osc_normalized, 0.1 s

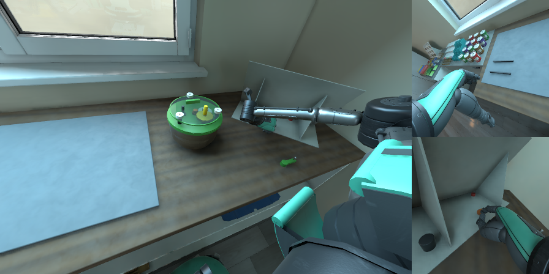R 434 -617 17, 29 -38 -88, -52 -83 19, 0, tips 33 78 95, 28 110 121, 5 40 64, -10 38 59, -22 38 54. L 389 428 212, 0 0 -100, -86 -51 0, 96, tips 15 12 123, 21 -106 124, 4 -106 125, -13 -107 122, -28 -104 102. Base. Head -35 35. Camera 161 -50 448, 54 -47 -70, -56 -82 12

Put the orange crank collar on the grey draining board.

[0.002, 0.000, 0.024, 0.000, 0.000, 0.000, 1.00, 0.000, 0.000, 0.000, 0.000, 0.000, 0.000, 0.000, 0.000, 0.000, 0.000, 0.000, 0.000, 0.000, 0.000, 0.000, 0.000, 0.000, 0.000, 0.000, 0.000, 0.000, -1.00, 0.000, 0.000, 0.000, 0.000, 0.000, 0.000, 0.000, 0.000, 0.000, 0.000, 0.000, 0.000, 0.000, 0.000, 0.000, 0.000, 0.000, 0.000, 0.000, 0.000]
